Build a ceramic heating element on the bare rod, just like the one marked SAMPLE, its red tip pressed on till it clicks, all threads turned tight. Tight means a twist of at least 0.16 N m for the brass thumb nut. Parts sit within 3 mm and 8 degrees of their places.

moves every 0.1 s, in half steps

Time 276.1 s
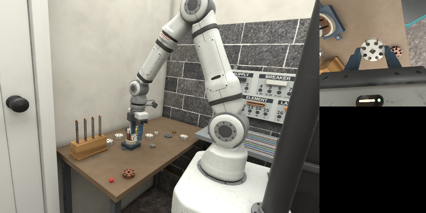C513 R478581435500600499558499419051e528452403

R487400538500524500500
R484404543500524500500
R481408551500524500500
R480412559500524498500
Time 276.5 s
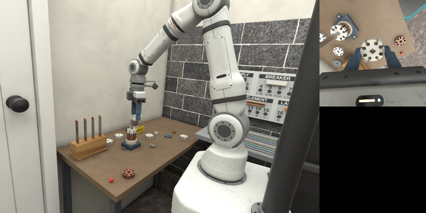C513 R475560445500600499542499409051e536448400

R479418566500524498500
R476426572500524500500
R473440581502526500500
R472458585502526500500
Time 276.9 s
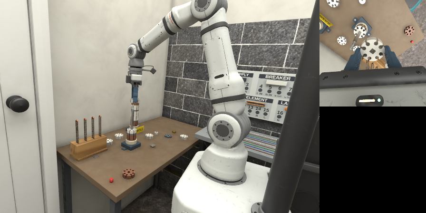C513 R470544460501600499524499403051e535450404

R478484570500520500500
R485502547500512500500
R493504523502506500500
hold
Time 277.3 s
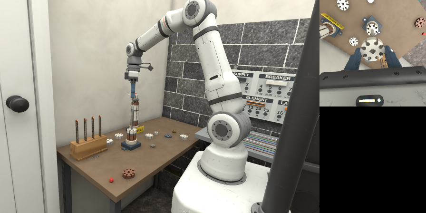C513 R467542472501600499514499401051e530453411

hold
hold
R502510498500500500507
R503524495
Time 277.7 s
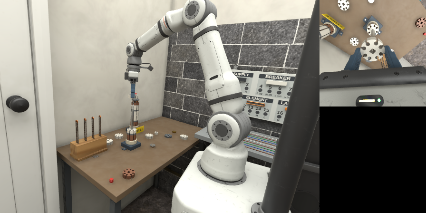C513 R467543472501600500514499401051e530453411

R503532495
R501536496
R500550498
R500560500
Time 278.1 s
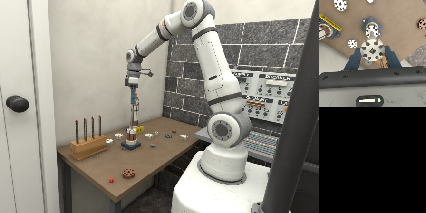C513 R467552471501600500514499401051e528454413

R500558500
R500546500500500502500
R500538498499500510500
R500532498497500521500
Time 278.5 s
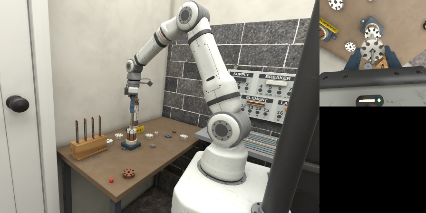C513 R467563471498600499514500401051e526456416

R500524498496500531500
R498516498495500537500
R497514496493500537505
R497514496493500537500
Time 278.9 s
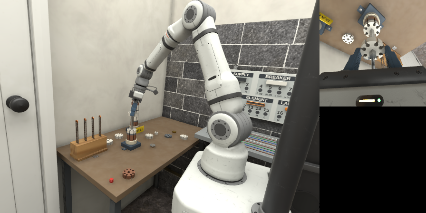C513 R467567471473596496514500401051e531455416

R497514496495500537500
R497516496493500537500
R497524496493500537500
R498532498495500535500
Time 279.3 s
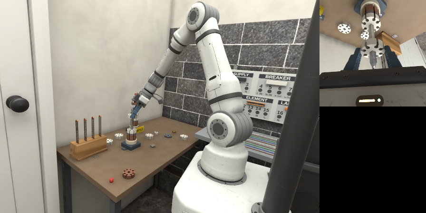C513 R467570471447585493514500401051e535455420

R498554498496500527500
R498574498496498517500
R498566498
R498540498
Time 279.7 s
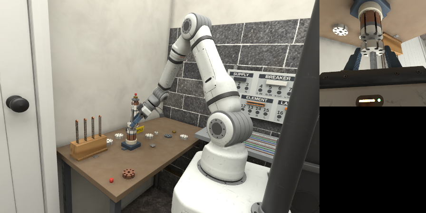C513 R466583471436576491514500401051e531461430

R498522498
R498512498
hold
R498500498
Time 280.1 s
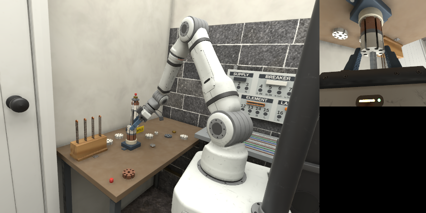C513 R466586471436577491514500401051e530463432

hold
hold
R500500498500500502517
hold
R502498500
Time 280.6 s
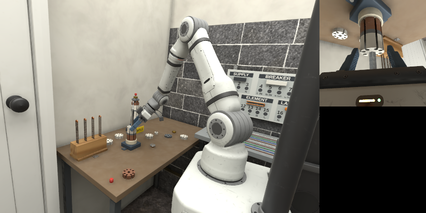C513 R466586470436576491514500401067e530463432

R504496501
R514490502
R525484506500502498500
R544478522499506492500
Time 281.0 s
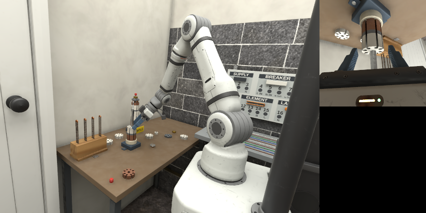C513 R471584472437577492513500401068e532462431

R556478538500512486500
R548492552501516480500
R532508556502520475500
R520522556500524472500
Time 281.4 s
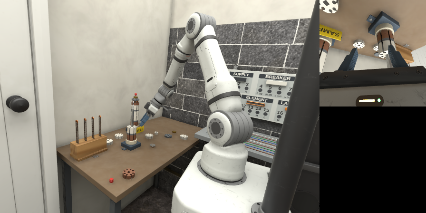C513 R480583483449586500500499400068e536460430

R520526552498524472500
R519530548498522472500
R519534548498524472500
R519538546496524474500
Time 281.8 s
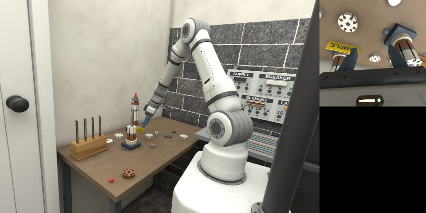C513 R484590493468595505482499402068e532464435

R520540544494524475500
R520542540494524473500
R520542538494524473500
R518544538492522475500
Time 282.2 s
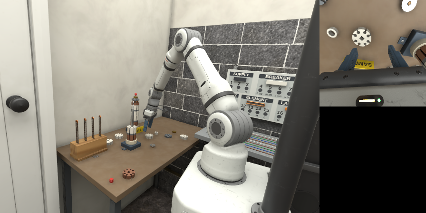C513 R488599502488599504465499406068e527472443

R517542534491522477500
R512534525493518481500
R508522515496512488500
R505510507
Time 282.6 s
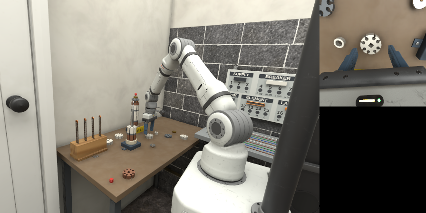C513 R491606507499600500454500411068e523480449

R503502504500502498500
hold
hold
R502510500500498500500
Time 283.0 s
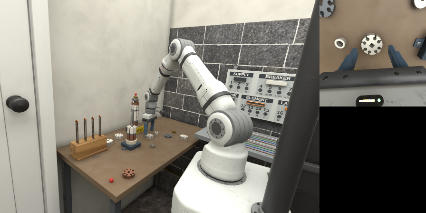C513 R491606507500600500454500411068e523481450

R502520500
R500526500
R500526500
R500520500
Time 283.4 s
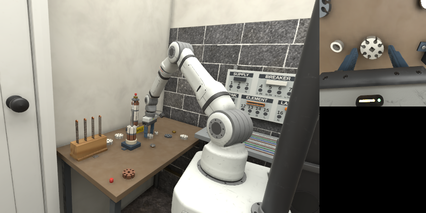C513 R491611507500600500455500411068e522484452

R500514500
hold
hold
hold
hold
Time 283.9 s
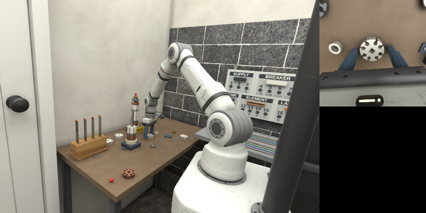C513 R491613507500600500455500411068e521485453

R500500500500500500475
hold
hold
hold
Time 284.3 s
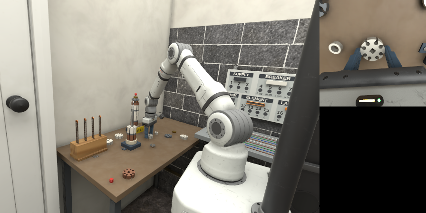C513 R491613507500600500455500411051e521485453

hold
hold
hold
R500500500500500500490
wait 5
R500482500
R500458500500498500500
R499428496500492500500
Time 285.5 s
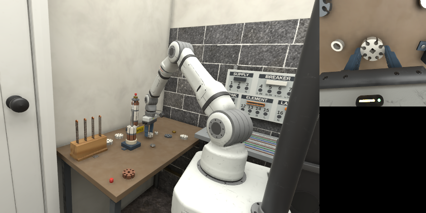C513 R491609507500600500455500411051e522482451

R497404492500486500500
R492392487498480500500
R490392483498478500500
R487394478500478500500
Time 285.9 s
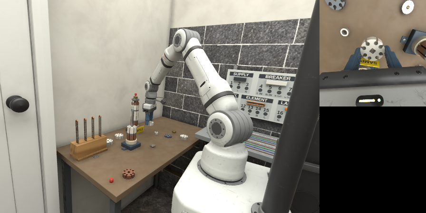C513 R489587505500600500468500405051e526471441

R484396472500478500500
R479398465500478500500
R474402461500478500500
R471406454498478500500
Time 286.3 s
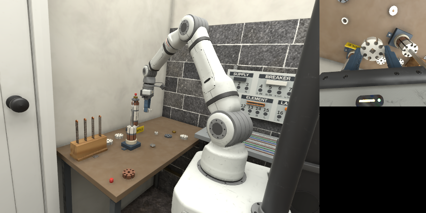C513 R485564498500600500484500401051e530461429

R466410446498480500500
R461418439500480500500
R458426433500478500500
R455440428498476500500
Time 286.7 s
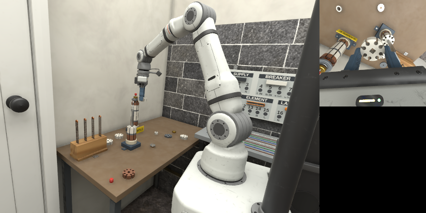C513 R476546485500600500500500400051e532455417

R453458426498476500500
R461482437500482500500
R474498457500488500500
R487504480
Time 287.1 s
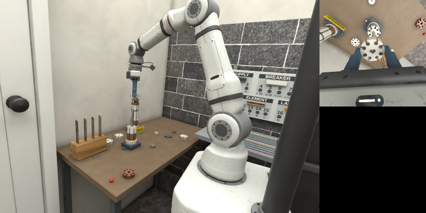C513 R468541472500600500514500401051e531452410

hold
hold
hold
hold
R498510500500500500507
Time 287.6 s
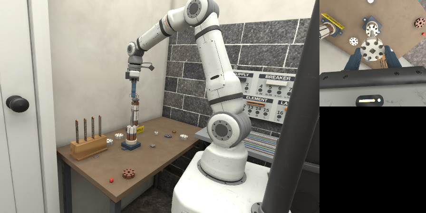C513 R468541471500600500514500401051e531452410

R496522503
R496530503
R498536500
R500548500
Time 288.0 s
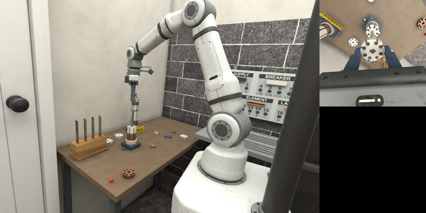C513 R467548471500600500514500401051e529454412

R500558500
R500556500
R502546500500500502500
R502540500501500506500
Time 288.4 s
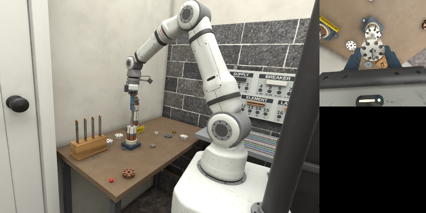C513 R467559471499600499514500401051e526456415

R500540500498502514500
R498530500496500525500
R498516500495500533500
R496512501495500535505
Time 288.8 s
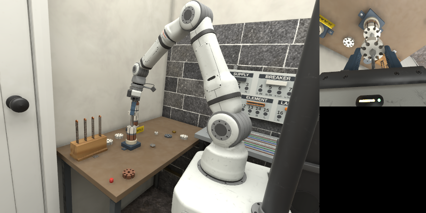C513 R467566471482598497514499401051e529455416

R496516501495500535500
R496514501495500537500
R496514501495500537500
R498518500495500537500
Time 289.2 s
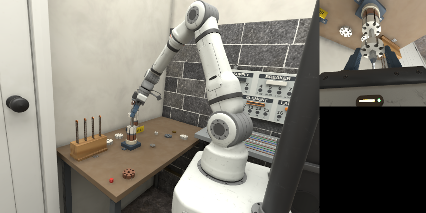C513 R466568471457590493514500401051e534455418

R498524500495500535500
R498540502496500529500
R498554502497500523500
R498550502498500512500
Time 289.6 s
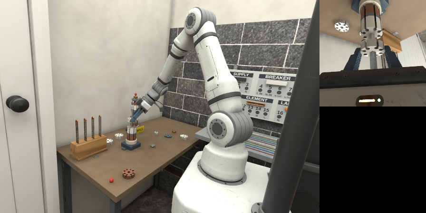C513 R466576471438578491514500401051e533458426

R498534502
R498520502
R498514502
R498506502500500502500
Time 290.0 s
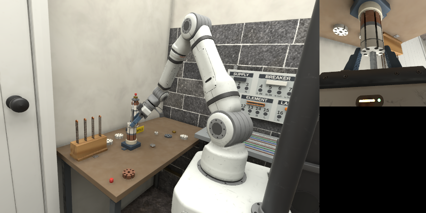C513 R466582471437577491514499401051e532461430

hold
hold
R498500502500500500517
R500500502
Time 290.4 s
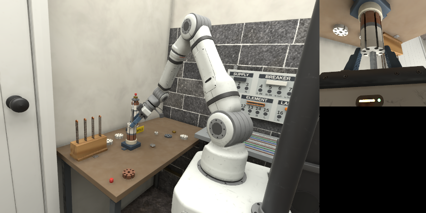C513 R466582471436577491514500401052e531461430

R500498502
R502496502
R514488502
R529482508
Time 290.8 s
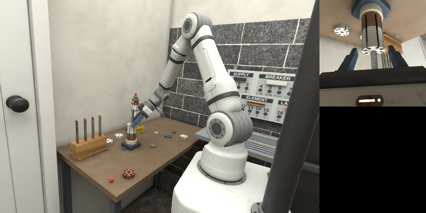C513 R469580472436576491514500401068e533460430

R547478534501504494500
R555478561502510484500
R537486586502516475500
R506500598502518471500
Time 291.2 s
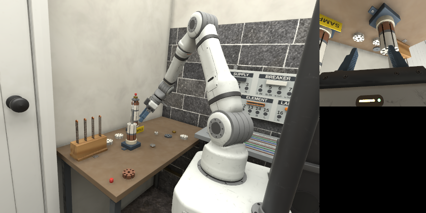C513 R478577486446584497505500400068e537459429

R469508595499520468500
R443512581499522466500
R427528553499522468500
R421548530499522468500
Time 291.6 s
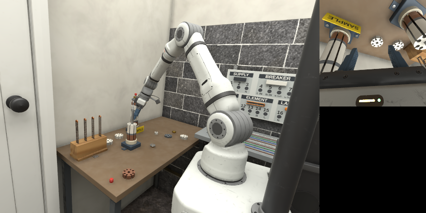C513 R466581501468595503489499401068e527467437

R421564509497522468500
R423574497495520468500
R430580490494520471500
R437580487494520473500
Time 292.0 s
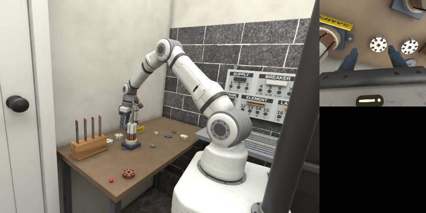C513 R450598501491600502474499403068e508483442

R454562487495516479500
R468540490496510486500
R485518494
hold
